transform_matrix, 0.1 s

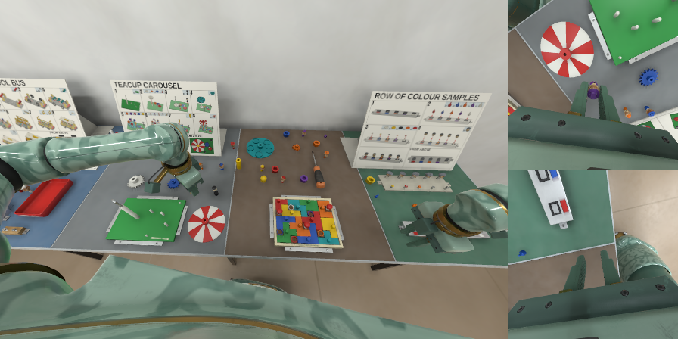R 347 -400 79, 0 0 -100, -99 -16 0, 26. L 363 258 115, -1 2 -100, 52 85 1, 19. Base. Camera 131 14 586, 59 11 -80, 19 -98 0
right matrix: 0.165 -0.986 0.004 0.347 -0.986 -0.165 0.004 -0.400 -0.004 -0.005 -1.000 0.079; gripper: 0.026
left matrix: -0.854 0.520 -0.010 0.363 0.519 0.854 0.018 0.258 0.017 0.010 -1.000 0.115; gripper: 0.019
base: 0.000 0.000 0.000

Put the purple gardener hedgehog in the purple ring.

right matrix: 0.164 -0.986 0.003 0.347 -0.986 -0.164 0.002 -0.400 -0.001 -0.003 -1.000 0.079
left matrix: -0.897 0.442 -0.012 0.368 0.442 0.897 0.012 0.198 0.015 0.005 -1.000 0.111; gripper: 0.000
